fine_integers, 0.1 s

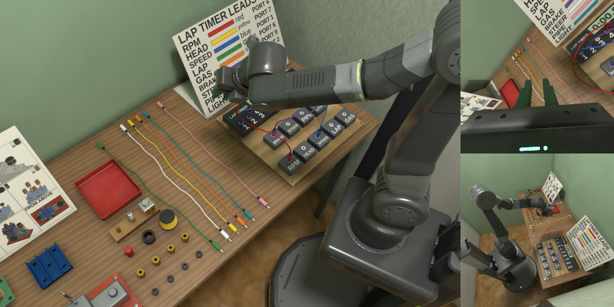R 555 -38 308, 56 -13 -82, -74 -52 -42, 20. Base. Camera 235 557 1042, 24 -50 -83, -89 -45 1
55471,-3821,30831,-24527,14293,-8544,2015,0,0,0

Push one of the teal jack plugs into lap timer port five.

60358,-2190,29579,-26036,12624,-10209,2015,3,19,3
